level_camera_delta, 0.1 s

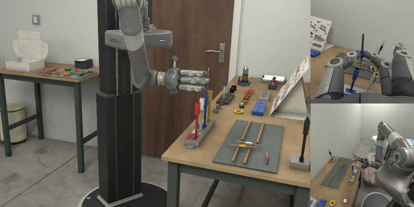R 218 332 1465, 97 -2 -26, -25 -20 -95, 4, tips 0 -15 175, 30 102 174, 0 12 178, -30 107 171. Base. Camera 556, 0 28 96, 100 -2 0

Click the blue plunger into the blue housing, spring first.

R499503504511512495496t500522489i500506496m500465480r500501499
